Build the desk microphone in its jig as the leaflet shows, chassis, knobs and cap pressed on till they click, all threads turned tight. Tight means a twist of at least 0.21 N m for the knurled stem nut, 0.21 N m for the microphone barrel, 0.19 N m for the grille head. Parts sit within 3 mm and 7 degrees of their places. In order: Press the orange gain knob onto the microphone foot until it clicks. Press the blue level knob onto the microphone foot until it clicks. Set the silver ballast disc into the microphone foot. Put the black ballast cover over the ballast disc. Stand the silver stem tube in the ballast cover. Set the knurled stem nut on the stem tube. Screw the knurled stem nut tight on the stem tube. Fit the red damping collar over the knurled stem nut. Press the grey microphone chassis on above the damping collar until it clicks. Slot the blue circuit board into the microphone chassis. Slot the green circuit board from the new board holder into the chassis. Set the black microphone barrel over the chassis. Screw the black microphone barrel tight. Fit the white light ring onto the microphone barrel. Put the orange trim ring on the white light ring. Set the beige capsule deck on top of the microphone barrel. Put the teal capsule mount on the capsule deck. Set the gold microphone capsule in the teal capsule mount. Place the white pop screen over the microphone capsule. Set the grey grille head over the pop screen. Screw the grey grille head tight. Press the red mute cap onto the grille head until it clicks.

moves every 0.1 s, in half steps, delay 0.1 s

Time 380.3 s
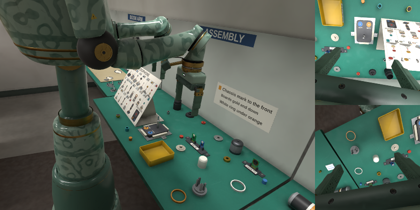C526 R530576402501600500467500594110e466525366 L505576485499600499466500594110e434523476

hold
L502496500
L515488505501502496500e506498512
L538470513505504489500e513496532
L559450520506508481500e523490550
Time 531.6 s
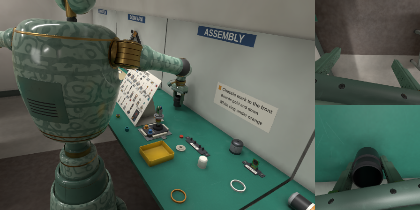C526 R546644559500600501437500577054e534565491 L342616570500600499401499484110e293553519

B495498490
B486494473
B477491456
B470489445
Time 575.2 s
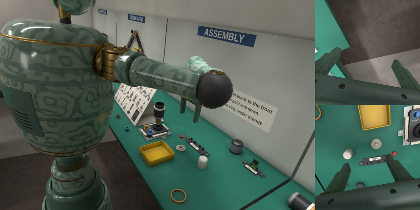C526 R544606427500600501455499589076e533544359 L377616562499600499401499510110e316553526

R511514390500530500500e420498413
R495528392499532498500e415496419
R484546401497536500500e420500436
R479562410498540501500e425506449
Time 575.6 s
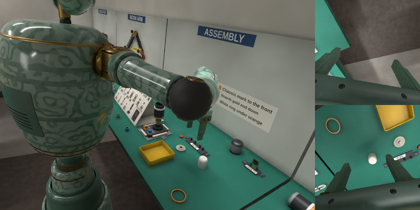C526 R543612407500600501476499597076e515543341 L377616562499600499401499510110e316553526

R476574417498542501500e431514460
R474580424499542498500e437516468
R473584430499540498500e445520474
R473586435500538500500e462508484
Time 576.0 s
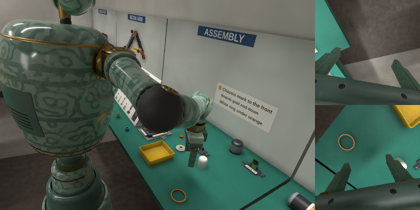C526 R537630390500600501508499600076e501547334 L377616562499600499401499510110e316553526

R473584440500536500500e489484496
R476576446500532500500e507476502
R481558456500524500500e507488502
R486540468500516500500e504498502
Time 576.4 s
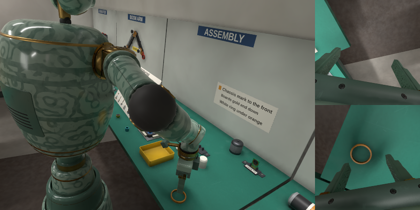C526 R531648378500600501533499594076e500544333 L377616562499600499401499510110e316553526

R492522483500508500500e504500502
hold
hold
hold
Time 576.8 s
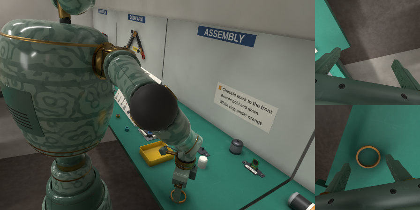C526 R531649377500600501535499594076e500544334 L377616562499600499401499510110e316553526

hold
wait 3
R500514503499502498500
R499530506
R500534503
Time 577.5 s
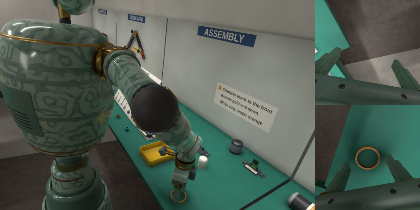C526 R531654378500600500536500593076e502547334 L377616562499600499401499510110e316553526

R500528500
R499516498
R500504500500500500476
R500500500
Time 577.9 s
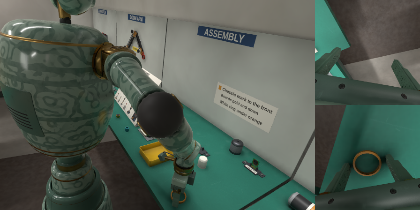C526 R531657378500600500535500594065e504549335 L377616562499600499401499510110e316553526

hold
hold
R500496500
R500478500e488490494
R500458503e483476491
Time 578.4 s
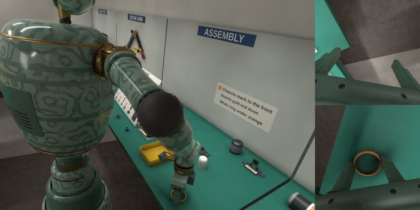C526 R531656378500600500535500594057e503548335 L377616562499600499401499510110e316553526

R501446514500492500500e491468495
R504440528500482500500e503464500
R507428542500472500500e508462504
R509414554501466502500e511462507
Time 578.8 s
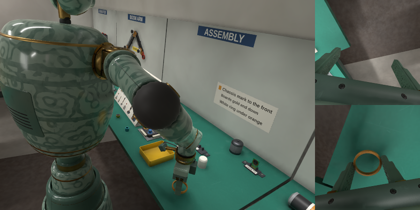C526 R531643382501600500527500596057e502540335 L377616562499600499401499510110e316553526

R508406559501464502500e513466510
R507406561500462500500e518468514
R506408566500458500500e528472516
R508412572500456500500e537482522
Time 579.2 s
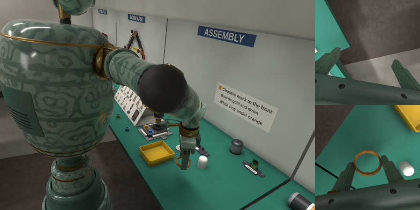C526 R533623394501600500499500600057e506533337 L377616562499600499401499510110e316553526

R507420581500456500500e552494531
R501432590501458502500e566504543
R497454601501462502500e585516564
R494476610500462500500e597530579
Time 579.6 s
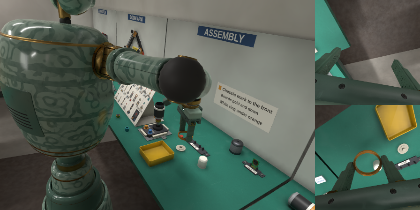C526 R534607413500600501468500595057e520533346 L377616562499600499401499510110e316553526

R490490614500462500500e596540595
R481498613501462502500
R474500611503462500500
R469500610502464499500
